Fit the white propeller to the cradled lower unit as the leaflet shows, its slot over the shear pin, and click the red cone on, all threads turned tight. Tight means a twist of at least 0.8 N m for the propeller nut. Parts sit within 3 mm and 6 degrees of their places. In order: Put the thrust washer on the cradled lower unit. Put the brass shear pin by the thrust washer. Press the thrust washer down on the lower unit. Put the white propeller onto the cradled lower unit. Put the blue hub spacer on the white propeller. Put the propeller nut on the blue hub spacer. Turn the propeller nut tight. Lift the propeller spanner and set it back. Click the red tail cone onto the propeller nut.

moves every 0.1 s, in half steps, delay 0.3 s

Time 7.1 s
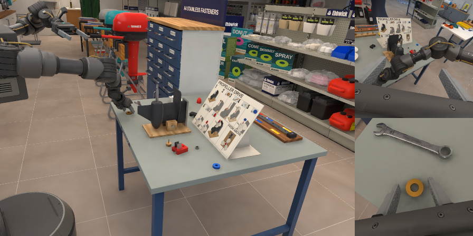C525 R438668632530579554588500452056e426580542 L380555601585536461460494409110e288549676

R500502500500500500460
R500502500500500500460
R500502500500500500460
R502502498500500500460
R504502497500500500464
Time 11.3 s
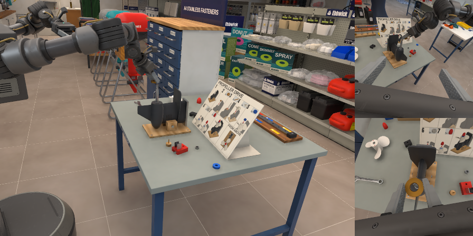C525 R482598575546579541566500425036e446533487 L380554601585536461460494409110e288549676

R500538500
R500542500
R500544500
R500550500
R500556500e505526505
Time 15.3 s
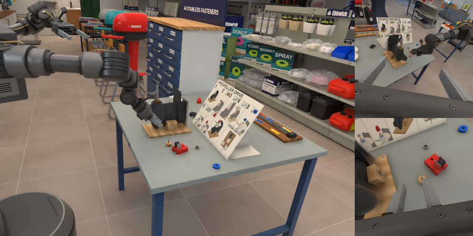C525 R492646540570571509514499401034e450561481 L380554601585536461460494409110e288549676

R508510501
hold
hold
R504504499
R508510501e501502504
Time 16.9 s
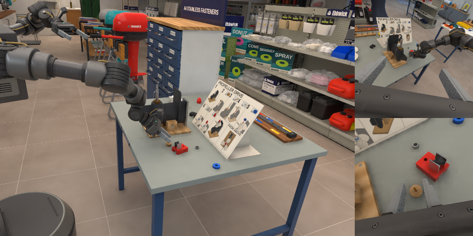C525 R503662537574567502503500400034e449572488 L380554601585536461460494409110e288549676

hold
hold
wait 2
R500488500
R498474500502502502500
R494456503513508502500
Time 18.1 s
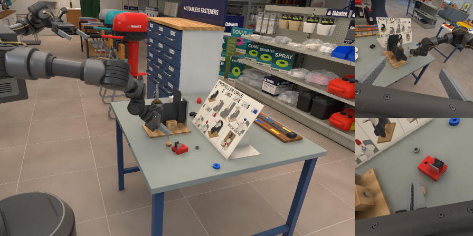C525 R501652539573568505492516402002e450568482 L380554601585536461460494409110e288549676

R468460516578560516500e500500465
R466462514579562518500
R464462517577560520500
R464462517575560523500
R462464517574560525500
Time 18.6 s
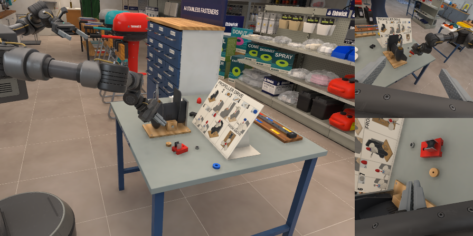C525 R493642542569571514447563443002e449568474 L380555601585536461460494409110e288549676

R463466519574562527500e496502489
R462468523572562527500e499498496
R462470527571562530500
R463474531571562532500
R464476535572564536500
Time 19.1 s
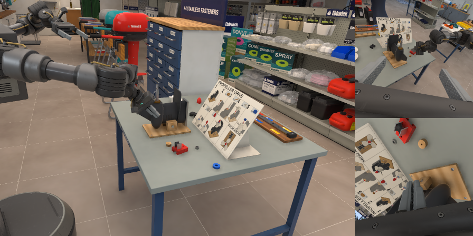C525 R484633547565572525424561521002e449569469 L380554601585536461460494409110e288549676

R467482541570564538500
R469484544566562539500
R474490547557554534500e502506524
R478492545548544528500
R483494538532530519500
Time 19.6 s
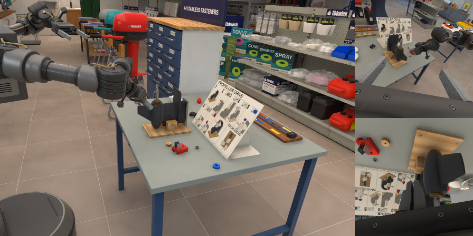C525 R476627556559573535442508581002e449572472 L380554601585536461460494409110e288549676

R489496526518516511500
R494498513507506505500
hold
R500500500
R500500500500500500500
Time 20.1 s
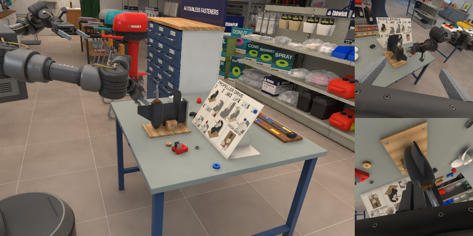C525 R472626564557572540463479591002e449573477 L380555601585536461460494409110e288549676

hold
R499500504
R496498511
R494498521
R494496534500502500500
R496496535
R503496528
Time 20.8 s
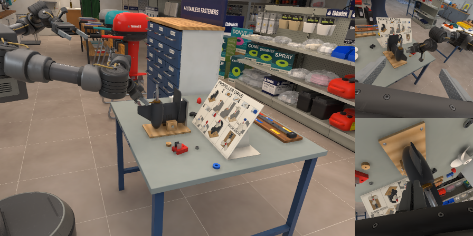C525 R472626565556572540463479591002e449573479 L380554601585536461460494409110e288549676

R509498515
R512500508
R513500504
R511500504
hold
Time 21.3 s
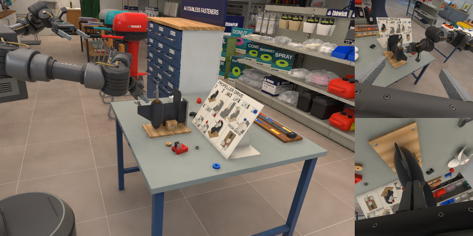C525 R472626572557573539464479591002e449573485 L380555601585536461460494409110e288549676

hold
hold
R504500501
R509500502
R515500505
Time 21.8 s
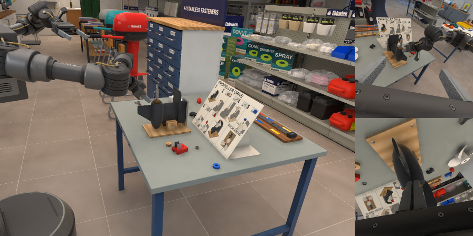C525 R474626572557572539464479591002e449573485 L380554601585536461460494409110e288549676

R518500507
R518500507
R515498505
R511498504
R507500503
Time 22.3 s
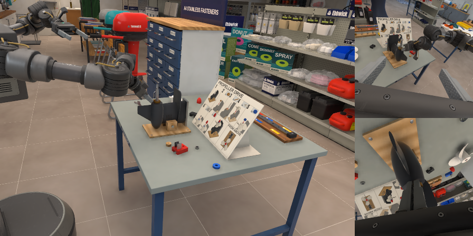C525 R477626573557573539464479591002e449573486 L380555601585536461460494409110e288549676

hold
R502500502
hold
hold
R502500500500500500514
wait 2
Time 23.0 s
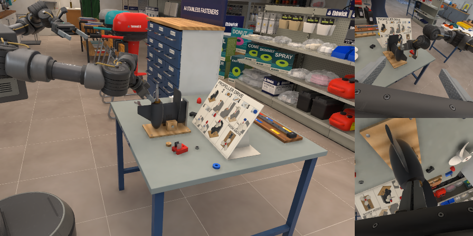C525 R479626574557573539464479591002e449573486 L380554601585536461460494409110e288549676

hold
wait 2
R498496498498498500500
R495490493496496499500
R493480483489486494500
R493474471475472488500
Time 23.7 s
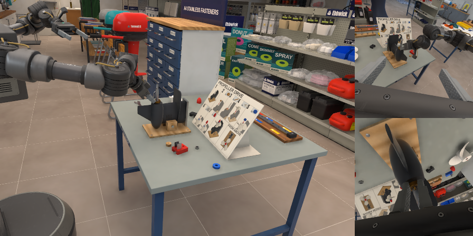C525 R479626574557573539464479591016e449573486 L380554601585536461460494409110e288549676

R499472462462456483500e502458479
R510474455449442477500e504438475
R521480449440432472500e504440469
R527484450438428473500e501452471
R532490453440426474500e501468471
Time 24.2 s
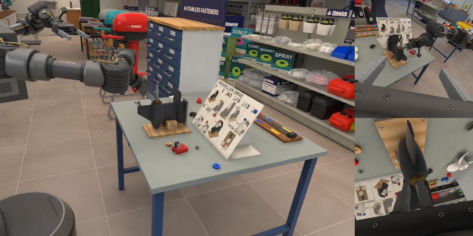C525 R478620568555575537443501582016e450565481 L380555601585536461460494409110e288549676

R536492455441424476500
R539494456441422476500
R541496458441422476500
R543500459441422478500
R544502461441420480500
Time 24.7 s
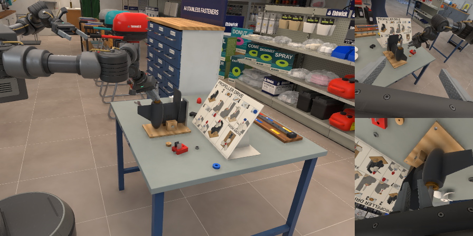C525 R486617556551580531414546523016e450556474 L380555601585536461460494409110e288549676

R544504463444418482500e500476498
R546504463446418483500
R546504463446418483500
R544504463446416485500
R544504465447416487500
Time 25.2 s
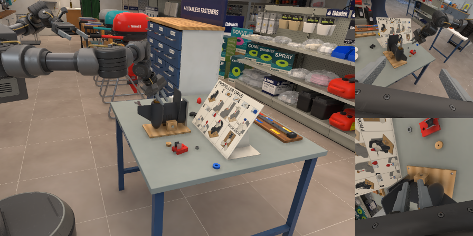C525 R496618547547585523435551443016e449551472 L380554601585536461460494409110e288548676

R546504463449414489500
R544502463453420490500
R542500462460432491500
R535500467470450493500
R526498475481468497500
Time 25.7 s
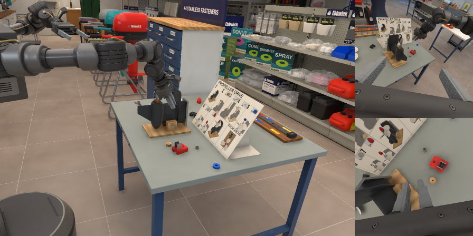C525 R508619538542589516498519402016e449548475 L380555601585536461460494409110e288549676

R514498485492484499500
hold
hold
hold
R500500500 B501500500
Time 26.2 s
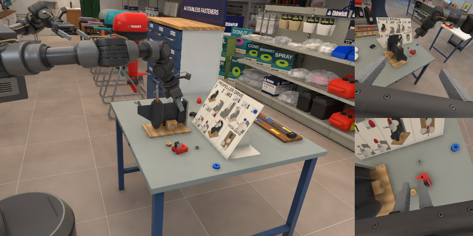C525 R514619532540591513530501405016e449546476 L380554601585536461460494409110e288549676

B508500499
B521500498
B536500497
B548500495
B556500494
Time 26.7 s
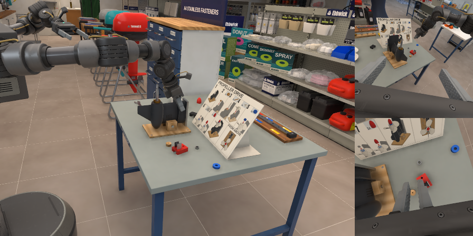C525 R516618533541590513529501404016e452546478 L382554602585535461460495409110e291549679

B558500494
B555500495
B550500495
B540500496
B527500497
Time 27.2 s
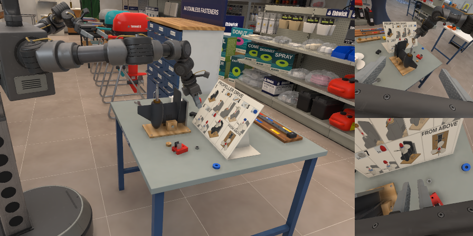C525 R540619548540591512528500404016e474546493 L408555620584536459458494409110e317549697

B512500498
B506500493
B511500481
R499498496 B521499466
B531499452
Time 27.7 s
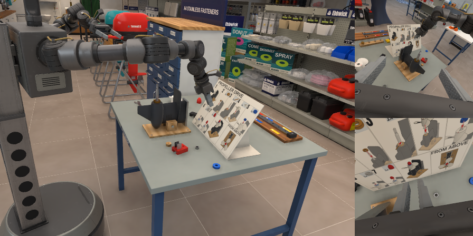C525 R551619552540591511526500403016e483546499 L419555626583536457457494410110e330549705

R512512500 L516506501 B538498442
R506506497500500500500 B542497434
B545497428
B546497429
R500500500 B544497432
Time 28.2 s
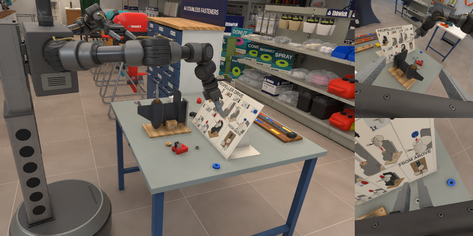C525 R562619521542591503508500400016e485546481 L447555618574536443441494420110e373548712

B541497435
B536498444
B529498456
R496494503 B520499469
R497494505 B511499483
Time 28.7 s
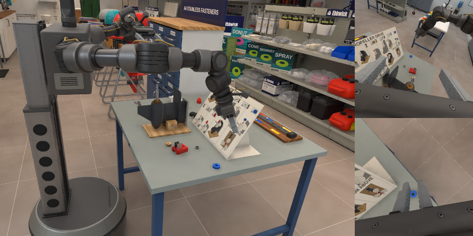C525 R567619480542591494484500401016e484546461 L478555601559536427424494436110e423548710

R498496509 L495498507
hold
hold
hold
hold
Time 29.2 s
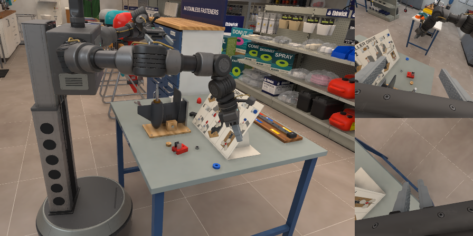C525 R567619467541591490477500403016e483546452 L487554595553536423419494442110e446549706

hold
R500498500 L498500500
hold
hold
hold
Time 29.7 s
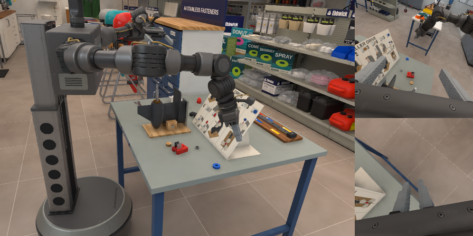C525 R567619467541591490477500403016e482546452 L487554594553536423419494442110e446549706

L501500514500500502500 B500500500
L502502532499498506462
L503512560499494516500
L504522577499490527500
L507536584499484537500
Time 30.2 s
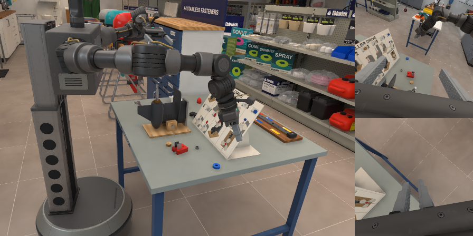C525 R567619466541591490477500403016e482546452 L488555597553537423419493441110e444549708

L511550583500480545500
L514564577501476549500
L515570570501474551500
L516576566501472551500
L516578564501470549500
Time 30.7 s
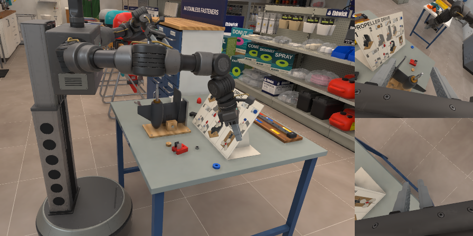C525 R567619467541591490477500403016e482546452 L489564616549552430434469432072e432552717

L515580560502468546500
L516582556504466544500e504502497
L518584552506466542500e511504494
L518584552508464541500
L517584550508462541500
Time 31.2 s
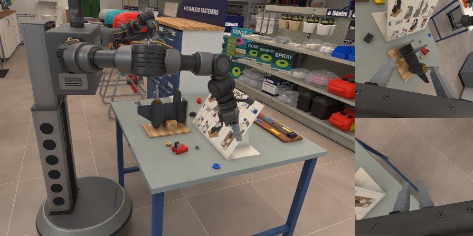C525 R567619467541591490477500403016e482546452 L493584632540571442471449419072e430554718

L517584550507460539500e521502490
L517586550509460537500e521496490
L517586550510458535500e523486484
L519584547512458532500e531486478
L519584549514456532500e534490477
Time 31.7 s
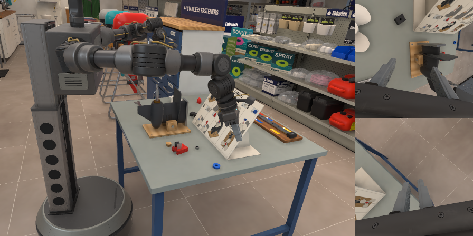C525 R567619467541591490477500403016e482546452 L497603643530584455512450414072e434556716

L519582549514454530500e538492473
L518582552515454528500e539496470
L520582553517454525500e541504470
L518580554517454525500e544502465
L520578555518452523500e547506459
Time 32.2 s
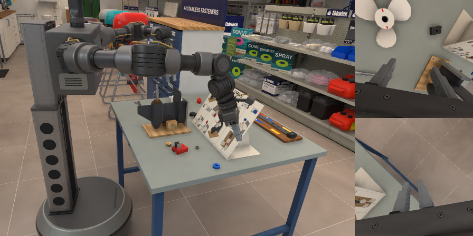C525 R567619466541591490477500403016e482546452 L502626656517595476558470424072e443553710

L521574557520454521500e549508454
L519566558519458517500e543510458
L518554556517466513500e536512465
L512540545512476508500e524514475
L509526529507488503500
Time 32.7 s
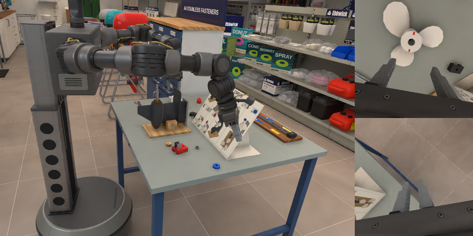C525 R567619466541591490477500403016e482546452 L507644670504600494587494450072e454555700

L504512513
L501504504
L500498500500500500500
hold
hold
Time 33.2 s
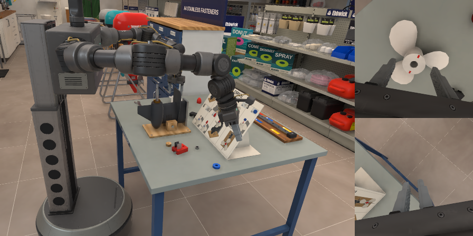C525 R567619467541591490477500403016e482546452 L509651677500600500592500460072e457558697

L500506498
L499514496
L499524494
L499530494
L499530496
L498526498
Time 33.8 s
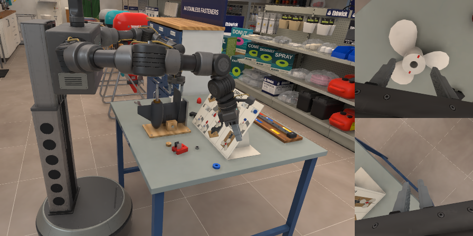C525 R567619466541591490477500403016e482546452 L509652676500600500592500460072e458559696

L498520500
L500512500
hold
L500502500
L500500500500500500460
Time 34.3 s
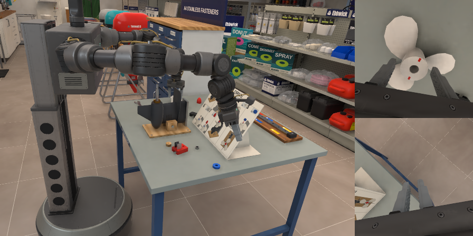C525 R567619467541591490477500403016e482546452 L509659676500600500592500460072e458563695

L500500500500500500460
L500500500500500500460
L498500500500500500460
L500500500500500500460
L500500500500500500490
L500500500500500500490
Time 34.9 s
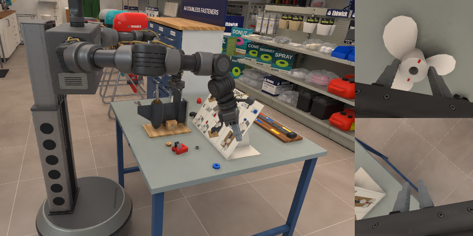C525 R567619467541591490477500403016e482546452 L509659676500600500592500460050e458563695

L500500500500500500490
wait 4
L496490487500504500500
L493480471500510500500
L489458449500528500500
L484438434500546500500
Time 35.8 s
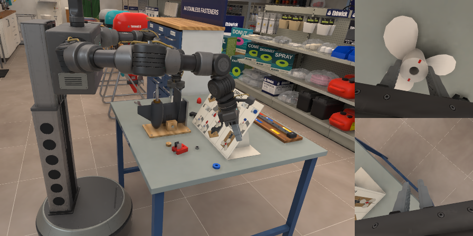C525 R567619467541591490477500403016e482546452 L509659676500600500592500460050e458563695

L480426426500564500500
L481422428500576500500
L481420432498584500500e510420476
L482420436498584500500e509414472
L483416438500586500500e507420470
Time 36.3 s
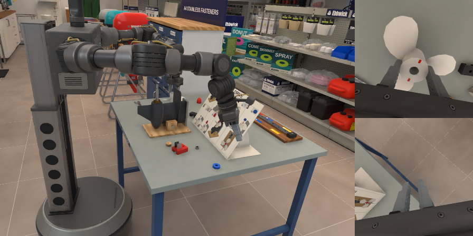C525 R567619466541591490477500403016e482546452 L505645660500600500567500426050e460554693

L483414438500586500500e505430471
L483416440500584500500e504434467
L485416440500584500500e502432465
L485416440500584500500e499434464
L485416438500584500500e497432460
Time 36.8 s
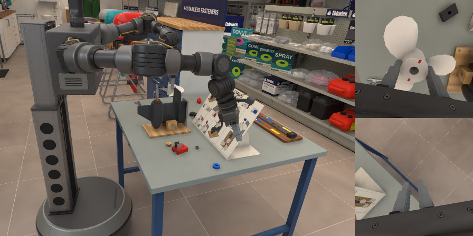C525 R567619466541591490477500403016e482546452 L501626645500600500502500400050e462535686

L483418438500584500500e491420453
L482418436500584500500e488416445
L482420436500584500500e486424446
L481422432498584500500e486436448
L483426430498584500500e488442445
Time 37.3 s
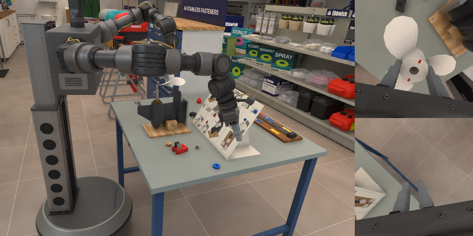C525 R567619467541591490477500403016e482546452 L497606630500600500435500424050e460517675

L480432426500584500500e487446441
L479438420500584500500e488450435
L477444417500584500500e488456433
L476454413500584500500e491462430
L475468409500584500500e493468428
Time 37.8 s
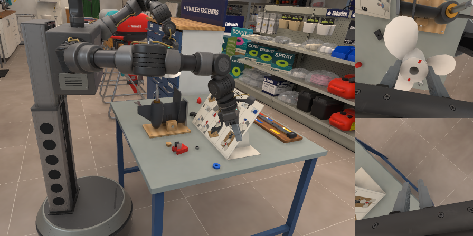C525 R567619467541591490477500403016e482546452 L493589612500600500401500486050e457503661

L477484407500584500500e498476423
L477498407500580500500e500486425
L475512409500574500500e505496426
L477522417498564500500e508504431
L483522438498546500500
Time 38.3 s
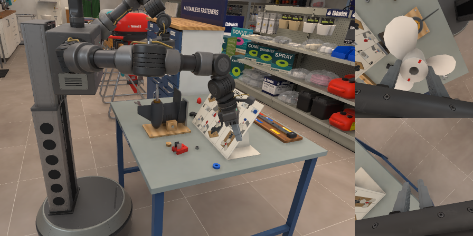C525 R567619466541591490477500403016e482546452 L487583590500600501416500554050e456496643

L489516461500528500500
L495508483500514500500
L497502494
hold
hold
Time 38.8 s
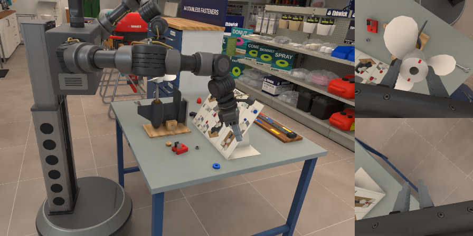C525 R567619466541591490477500403016e482546452 L483588576500600500441500581050e458497631

hold
L500502500
L500508500
L498518502
L498526502
L498532500
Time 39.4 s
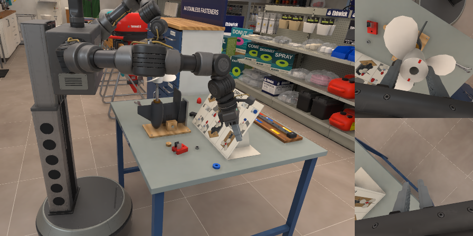C525 R567619466541591490477500403016e482546452 L483589576500600500441500581050e458497631

L500536500
L498536500
L498538500
L498542500
L500548500
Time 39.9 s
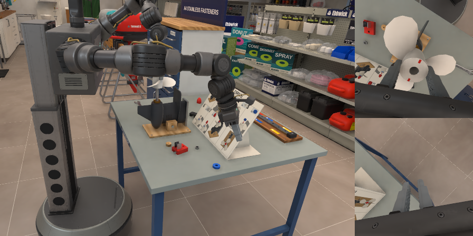C525 R567619466541591490477500403016e482546452 L483597576500600500441500581050e462502630

L500548500
L500546500498498500500
L498536500
L498528500
L500518500
